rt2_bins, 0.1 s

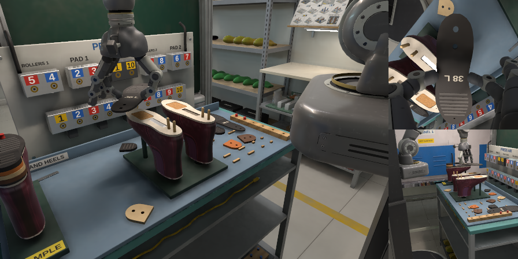R 587 76 279, 0 0 -100, 91 42 0, 51, tips 0 -39 163, 30 96 176, 0 36 165, -30 95 176. Base. Camera 108 547 479, 47 -78 -42, -86 -51 -2

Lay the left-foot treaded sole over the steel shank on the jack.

0 121 121 128 128 128 158 194 128 128 128 128 128 128 128 128 128 128 128 128 128 128 128
